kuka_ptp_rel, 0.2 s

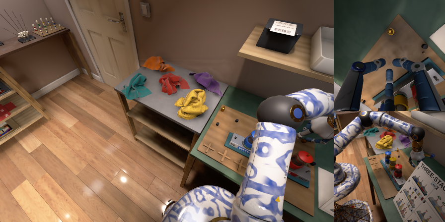R joints -20 58 -73 83 66 75 113, 607 -164 106, 19 3 -98, -96 -18 -19, 20, tips 0 -18 145, 15 8 145, -15 9 145. Torso joints 464. Base. Camera 4 192 682, 53 34 -78, 54 -84 0

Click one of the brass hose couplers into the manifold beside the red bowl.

PTP_REL {A1 5.13, A2 2.80, A3 3.00, A4 -5.07, A5 3.41, A6 -3.25, A7 -8.36}
GRIP(9.7)
SET_thumb({thumb_x 0.0, thumb_y 3.5, thumb_z -1.6})
SET_index({index_x -5.0, index_y -2.7, index_z -2.3})
SET_middle({middle_x 4.5, middle_y -2.6, middle_z -2.3})
